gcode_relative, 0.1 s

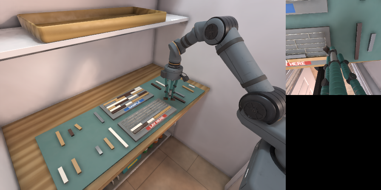R 611 -155 74, -5 4 -100, 60 -80 -7, 24. Camera 256 472 612, 54 -58 -61, -71 -70 4

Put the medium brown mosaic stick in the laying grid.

G91 G1 X-1.0 Y4.8 Z0.0 A0.3 B0.4 C4.0 S18.5
